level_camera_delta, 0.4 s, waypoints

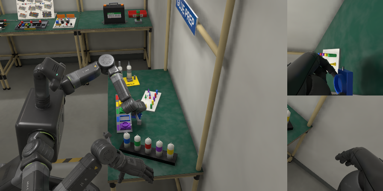R -35 875 637, 0 100 0, 98 0 20, 96, tips 15 -12 123, 21 106 124, 4 106 125, -13 107 122, -28 104 102. L -42 1069 1256, -30 83 47, -83 1 -55, 22, tips 15 -20 124, 15 -70 125, 6 -45 62, -10 -42 56, -22 -41 51. Base. Camera 1898, 0 60 80, 100 0 0

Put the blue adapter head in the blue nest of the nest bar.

R500500500500500500500 L427515522500459502485t501482496i502516496m500500500r500500500l501500501 B500500500
